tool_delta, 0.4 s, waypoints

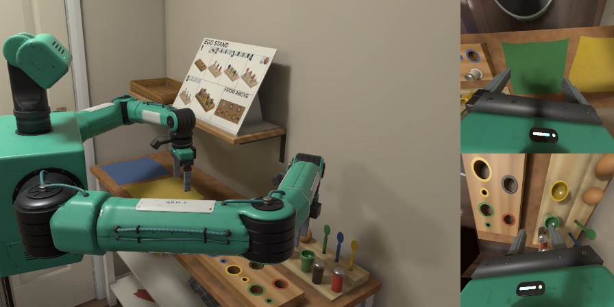R 212 605 959, -1 100 0, 53 0 85, 48. L -143 562 1217, 0 100 0, -39 0 92, 110. Base. Camera 741, 1 35 93, 100 -3 0

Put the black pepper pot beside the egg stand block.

R443506504499499543500 L500500500
